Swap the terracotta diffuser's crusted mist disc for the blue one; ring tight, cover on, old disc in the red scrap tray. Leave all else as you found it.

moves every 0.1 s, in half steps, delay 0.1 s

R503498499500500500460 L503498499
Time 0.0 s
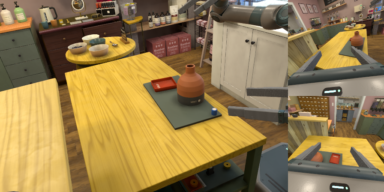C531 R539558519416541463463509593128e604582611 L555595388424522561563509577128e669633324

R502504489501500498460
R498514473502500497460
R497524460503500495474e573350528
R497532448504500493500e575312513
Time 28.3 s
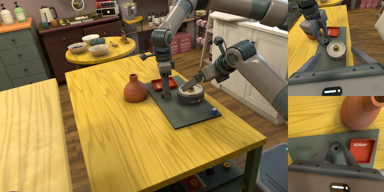C531 R508639479500600500493500600061e558546543 L539618461462567564586500551128e615615364

R503448499497490508500 L503500499
R509426494495476518500 L498512506
R518416490491464530500 L493524515
R529420485486454536500 L490534522
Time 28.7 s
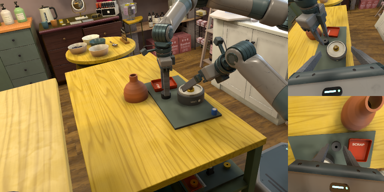C531 R508633479496600498488501599061e560542546 L539618461462567564586500551128e615615365

R538432482485450538500 L487538525
R546448477482448539500 L488538526
R551460473482448539500e538494577 L487540525
R559468471479448536500e541496576 L488540523
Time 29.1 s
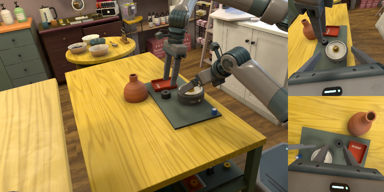C531 R513621476477596487461503592061e567537559 L537625465462567564586500551128e615618368

R564474470477450535500 L487538525
R573484468477450533500 L489536521
R577494466477454533500 L489532521
R569506471479462525500e521534552 L491528518
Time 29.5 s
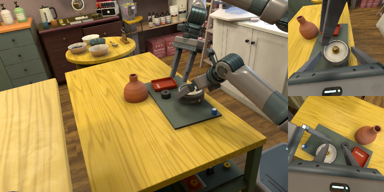C531 R523616471464587466435502576061e574537572 L534631469462567564586500551128e615622372

R556514476484472518500e514522533 L494522513
R536514485e506510516 L497512508
Re501504503
hold
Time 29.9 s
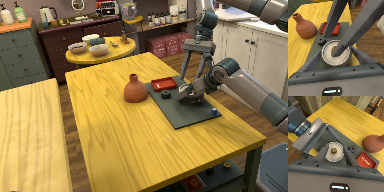C531 R532618467461578451422500563061e577541580 L533636472462567564586500551128e615623374

hold
hold
R500512500500498500479 L503496499500500500460
R500524500 L503496499500500500460
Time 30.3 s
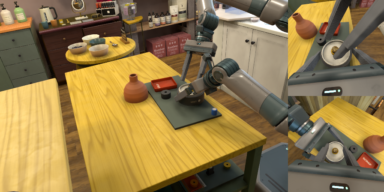C531 R533619467461578450422500562060e577542580 L533636472462567564586500551128e615624375

R501532498 L503496499500500500460
R503526499e490502489 L503496499500500500490
R504516498 L503496499500500500490
L503496499500500500490
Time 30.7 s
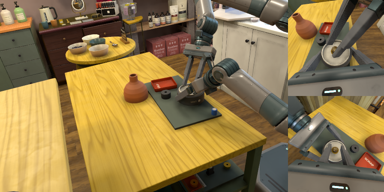C531 R533624467462578450421501561040e576543579 L533636472462567564586500551117e615624375

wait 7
R504496498
hold
hold
R504498498500500500461
hold
